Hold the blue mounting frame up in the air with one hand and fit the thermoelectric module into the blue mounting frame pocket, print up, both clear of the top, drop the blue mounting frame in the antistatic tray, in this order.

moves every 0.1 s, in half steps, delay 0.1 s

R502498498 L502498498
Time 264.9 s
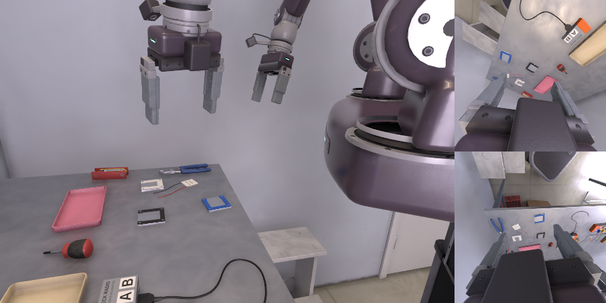C519 R528531449476594478544490410094e568421430 L483524364489596525419506441094e532417330

R504500501502498500500
R512508508508492498500
R523518520515480495500
R536528535525464491500
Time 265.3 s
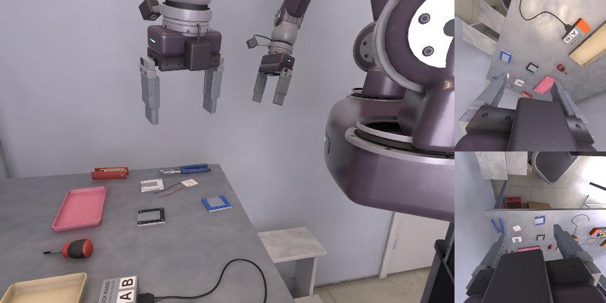C519 R529532450478596480548493412094e568421430 L483524364489596525419506441094e532417330

R546538551532448489500
R547542563538432488500
R542542571544418488500
R530538571547404490500
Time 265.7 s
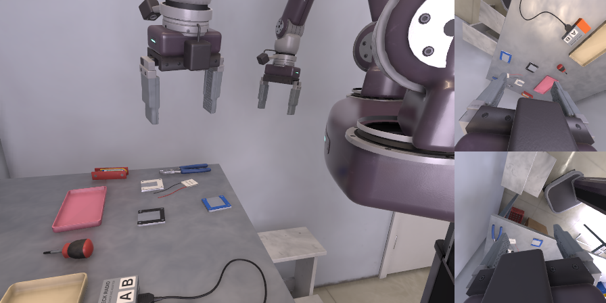C519 R539541462490599498580507441094e566423435 L483524364489596525419506441094e532417330

R514536564545390492500
R493532551542382497500
R470530529537376502500
R449522503533372509500
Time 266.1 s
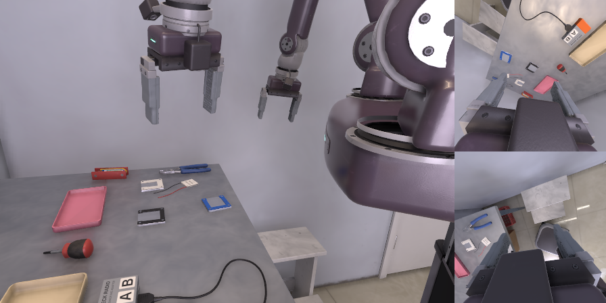C519 R539549474485597520597510523094e563428441 L483524364489596525419506441094e532417330

R433512474529370518500
R428504442524372525500
R435498418519382533500
R448490403514394536500
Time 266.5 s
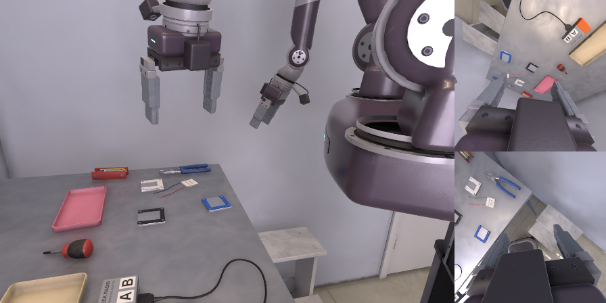C519 R525552467455589510535507593094e560433448 L483524364489596525419506441094e532417330

R464484401508408535500
R478482409503426532500
R490482426500444527500
R497484447498462521500
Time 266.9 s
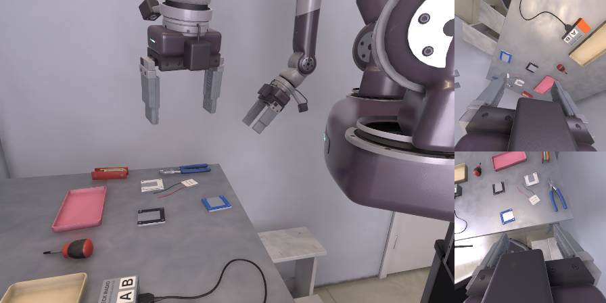C519 R518549448437576481473502596094e559436451 L483524364489596525419506441094e532417330

R500490471499480513500
R501496487
R501498496
hold
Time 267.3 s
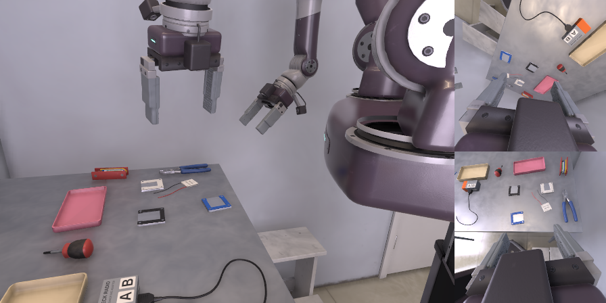C519 R517547443435571472461500592094e559438453 L483524364489596525419506441094e532417330

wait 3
R502496498
R503496497
hold
hold
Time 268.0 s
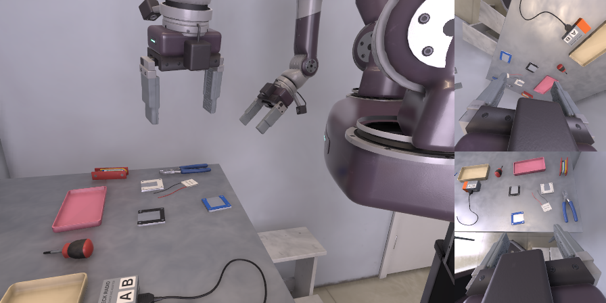C519 R517547443435571472461500592094e559438453 L483524364489596525419506441094e532417330

hold
L500500500500504502500
L493506506497512507500
L484512512495526513500
L474518522490544521500
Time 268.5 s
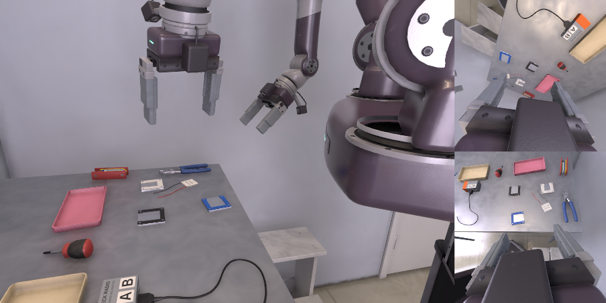C519 R517547443435571472461500592094e559438453 L482525365487596525415502447094e531417331

L466526532486560528500
L458532544483574534500
L455536557480588541500
L456540569477598546500
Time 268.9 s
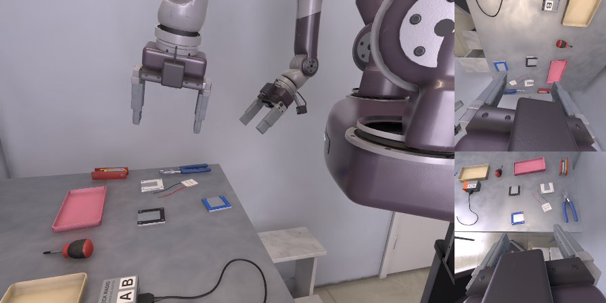C519 R517547443435571472461500592094e559438453 L473532373478595522403479494094e524421337

L463544582474606551500
L469544593471612555500
L482544602470612558500
L495544610468610560500
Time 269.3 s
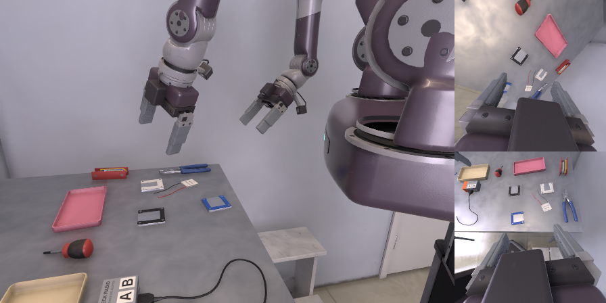C519 R517547443435571473461500592094e559438453 L465542392463588528443454569094e515430350

L508544609470608560500
L519542604472602559500
L527538596476592557500
L535534583479582552500
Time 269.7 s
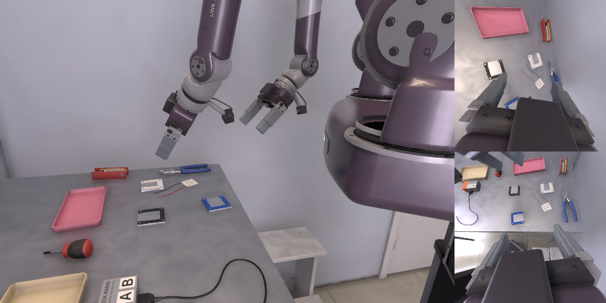C519 R517547443435571472461500592094e559437453 L467552415454578543529468590094e512442366

L535528568484568547500
L534522554488554539500
L529516537492540528500
L519508522496526517500
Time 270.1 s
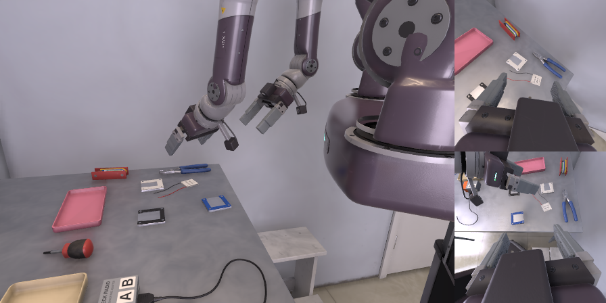C519 R517547443435571472461500592094e559437453 L474558429453569556573495568094e513452377

L508502508
L504500499500502502500
hold
L502498498
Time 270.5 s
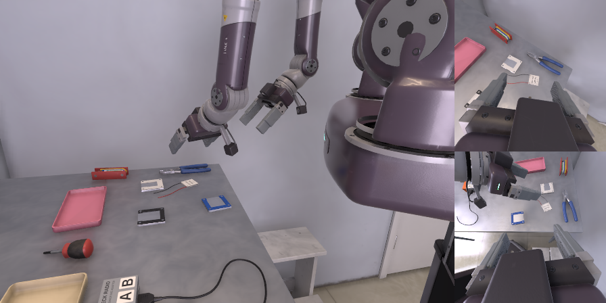C519 R517547443435571472461500592094e559438453 L476559431454567558579500562094e514454379

L502498498500500500494
L500506502
L500518508500500500490
L500536518
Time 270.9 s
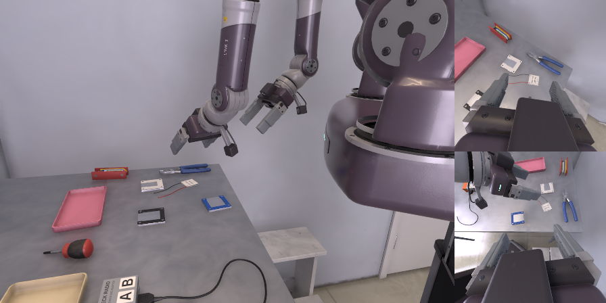C519 R517547443435571472461500592094e559438453 L476560432454567558579500562078e514455379

L499554531500500500493
L498562537
L498562539
L501548533
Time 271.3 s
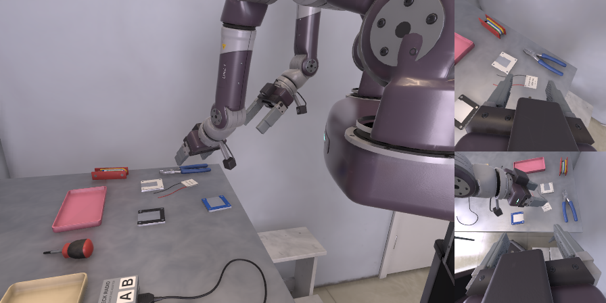C519 R517547443435571472461500592094e559437453 L475573439454567558578500562071e513466385

R501498496 L501532522
L501514512
hold
L502498498
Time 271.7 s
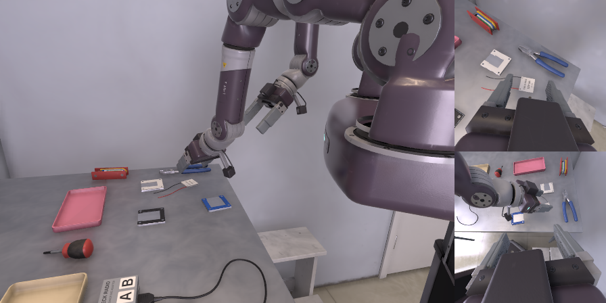C519 R517547443435571472461500592094e559437453 L475579444454567558579500562071e513475388

hold
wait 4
L501496496
hold
hold
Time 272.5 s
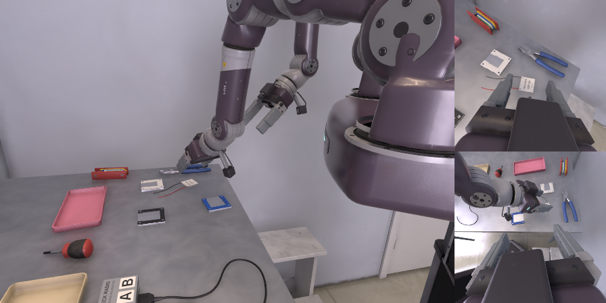C519 R517547443435571472461500592094e559438453 L475579444454567558579500562071e513475388

L500510498
L498524498502502500495
L496538501502504500500
L494546499500504500487
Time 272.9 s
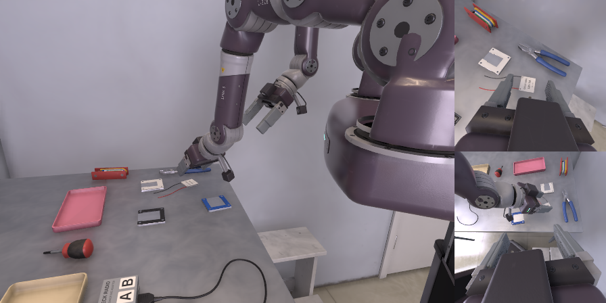C519 R517547443435571472461500592094e559438453 L474583444455567559579500561066e512478389

L496540499
L500528498500502502500
L502514498
L502506498
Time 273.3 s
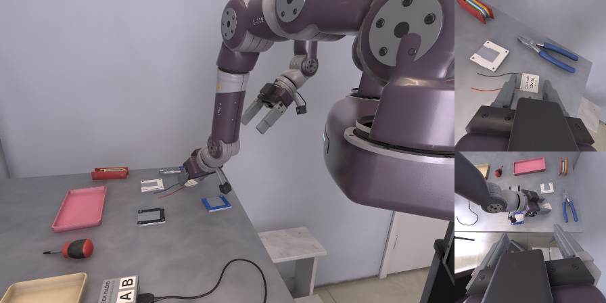C519 R517547443435571472461500592094e559437453 L473591445456567560580500560056e511486389

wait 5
L502498498500500500460
L502498498500500500460
L502498498500500500460
hold
hold
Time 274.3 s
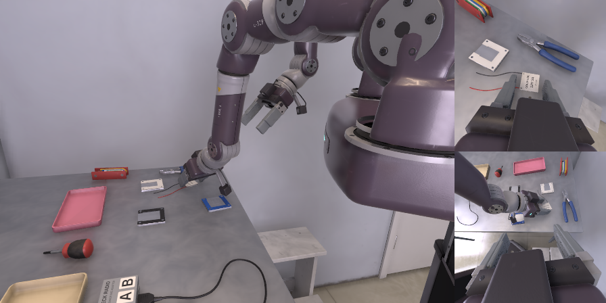C519 R517547443435571472461500592094e559438453 L473591445456567559580500559056e511487389

hold
L501498496500500500461
hold
L500492498
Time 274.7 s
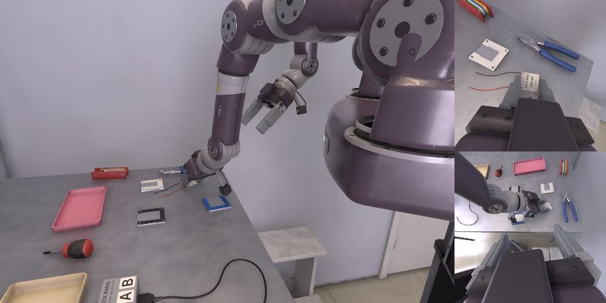C519 R517547443435571472461500592094e559438453 L473591445456567559580500559039e511487389

L500480498
R501500496 L501466496502502500500
R498506492 L500456490502506500500
R495512487 L496450482500510500500
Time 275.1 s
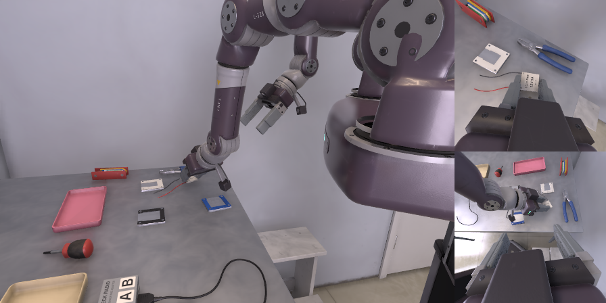C519 R517548443435571472461500592094e559438453 L473586444456567560581500559039e511484389

R491520479 L491450475500518500500
R488528474 L486458466500524500500
R485532470 L485470458500530500500
R483534471 L486474454500534500500
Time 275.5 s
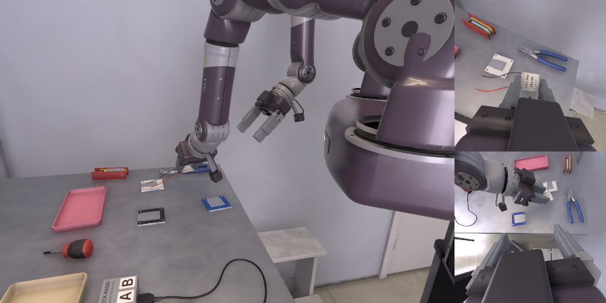C519 R515553439435571472461500592094e554442454 L471577439466567566589500546039e506474383

R485536470 L488476454500534500500
R487536468 L487476452500534500500
R487536468 L485476452500536500500
R485536469 L487478450500536500500
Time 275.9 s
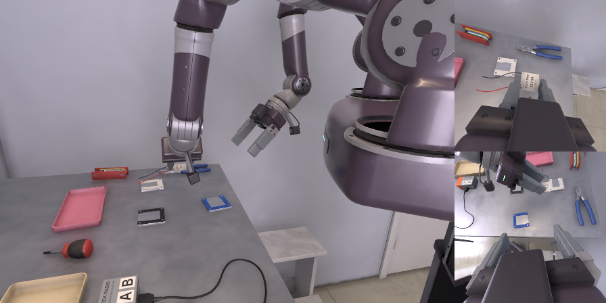C519 R511561433435571472461500592094e546451453 L468572429483567573597500522039e496468372

R485536469500500498500 L487478450500534500500
R485536469 L487478450500534500500
R485536469 L487476450500536500500
R485534469 L487476450500534500500
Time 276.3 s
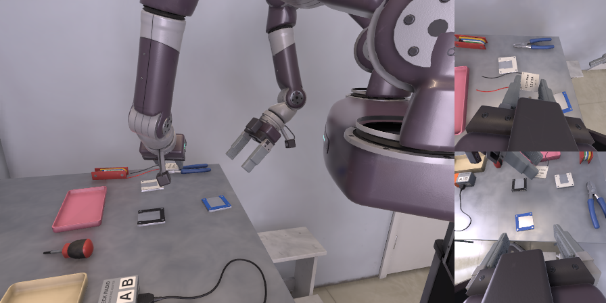C519 R507570426436571472461500592094e537459450 L465567419502567575600501497039e489465361

R485534469 L487476450500534500500
R485532470 L488478454500532500500
R488528474 L491482457500530500500
R489520480 L492486465498524500500
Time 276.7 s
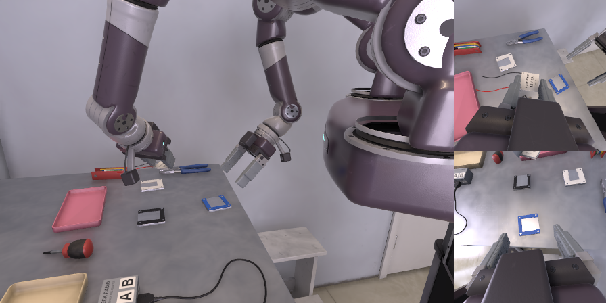C519 R503578420436572472461500592094e530468445 L462562409520566572596501473039e484464353

R495514485 L495490477498516500500
R500508490 L499494486500508500500
hold
hold
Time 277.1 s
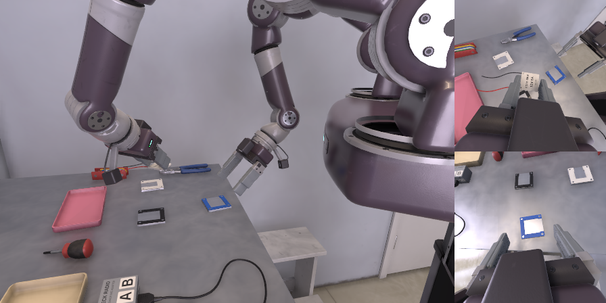C519 R502581418436572472461500592094e526472441 L461561405527567569593501463039e482465349

hold
hold
R500498500
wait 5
L502498502
hold
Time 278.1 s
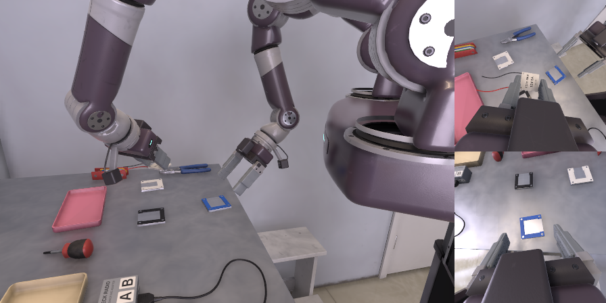C519 R502581418436572472461500592094e526472441 L461561405527567569593501463039e482465349

hold
hold
R497508497
R490520494500502500495
R486534493 L502498500
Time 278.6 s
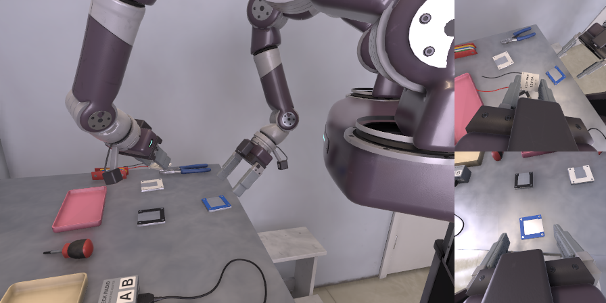C519 R501582417436572473461500592092e526473441 L461561405527567569593501463039e482465349

R484540491502502500491
R490536494
R497526497500502500500
R502514500
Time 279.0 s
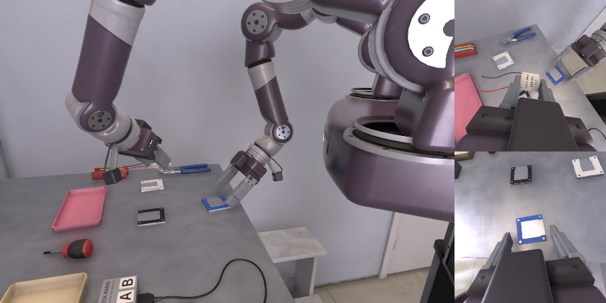C519 R498590416436572474462500593080e522481438 L461561405527567569593501463039e482465349

R502506500
hold
R502500500500500500497
hold
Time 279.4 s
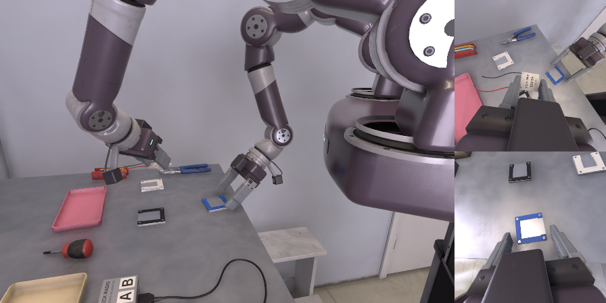C519 R498592416435572474463500593078e522483438 L461561405527567569593501463039e482465349

hold
hold
R502500500500500500460
R502500498500500500460
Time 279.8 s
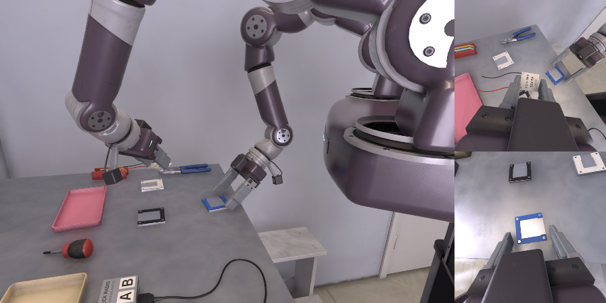C519 R498592416435572474463500593064e522483438 L461561405527567569593501463039e482465349

R502500498500500498490
R502500498500500498490
R502494498500500500490
R502482498
